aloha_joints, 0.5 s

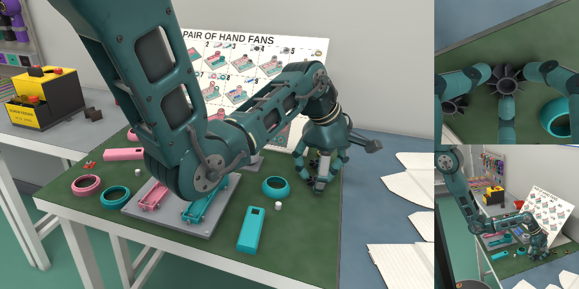R joints 1 10 97 -17 -71 -154, 499 -37 19, 0 0 -100, -89 45 0, 39, tips 0 -27 153, 25 14 153, -23 13 153. Torso joints 678. Base. Camera -22 -266 422, 59 62 -51, 72 -69 0
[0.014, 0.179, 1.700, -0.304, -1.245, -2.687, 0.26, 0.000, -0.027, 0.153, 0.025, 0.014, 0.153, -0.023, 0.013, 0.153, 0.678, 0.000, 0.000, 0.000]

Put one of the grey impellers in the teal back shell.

[-0.021, 0.155, 1.812, -0.318, -1.339, -2.683, 0.15, 0.000, -0.019, 0.150, 0.015, 0.009, 0.149, -0.012, 0.007, 0.148, 0.678, 0.000, 0.000, 0.000]
